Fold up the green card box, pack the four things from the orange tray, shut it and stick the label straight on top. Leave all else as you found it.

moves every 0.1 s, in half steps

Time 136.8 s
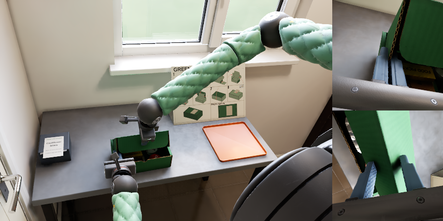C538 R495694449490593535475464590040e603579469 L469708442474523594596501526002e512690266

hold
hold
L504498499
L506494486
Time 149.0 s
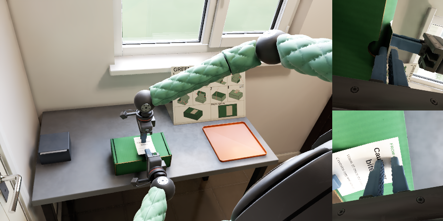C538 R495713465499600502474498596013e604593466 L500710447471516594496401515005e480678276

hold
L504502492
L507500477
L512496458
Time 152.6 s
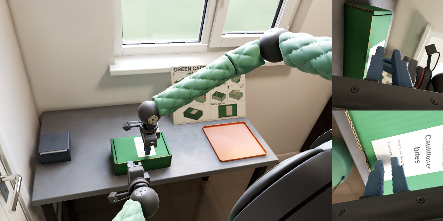C538 R500711447499600503474497596013e607592467 L485696415472533590491406532014e454656251

R510454505501500502540e507474508 L505498490500500500540
R526440517503500501540 L508498485500500500538
R545434530506500500526 L508498485
R556434537507500502500
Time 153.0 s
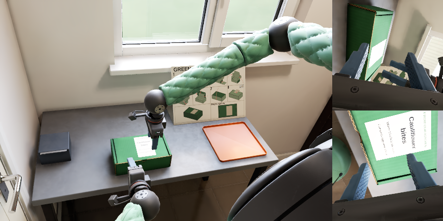C538 R507699452499600506474494596060e614583471 L486696413472534590491406532060e454655249

R556436539507500502500 L503496497
R546448534507500502500e542464514
R535460525e526470509 L502498499
R518478511e509486503
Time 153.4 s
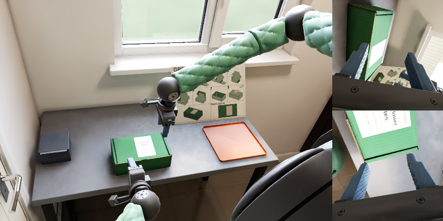C538 R515689459497599510474490596060e625574475 L486696413472534590491406532060e454655248

R507492502e497506499
Re493508498
hold
hold
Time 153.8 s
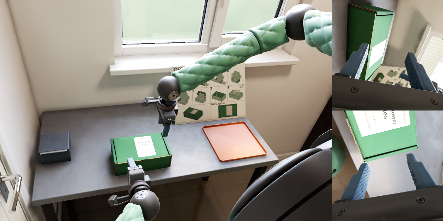C538 R515689459497600509474490596060e626573475 L486696413472534590491406532060e454655248

hold
R506498500
L504498499
L504498499
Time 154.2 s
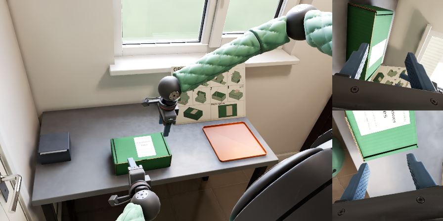C538 R516689459497600509474490596060e626573475 L486696413472534590491406532060e454655248

hold
hold
hold
hold
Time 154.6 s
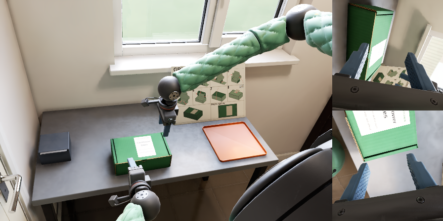C538 R516689459497600509474490596060e626573475 L486696413472534590491406532060e454655248

hold
hold
hold
hold
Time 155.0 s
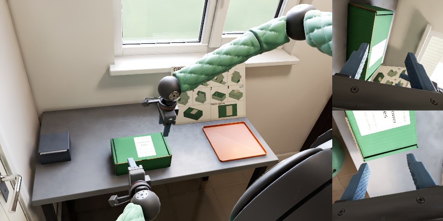C538 R516689459497600509474490596060e626573475 L486696413472534590491406532060e454655248

done
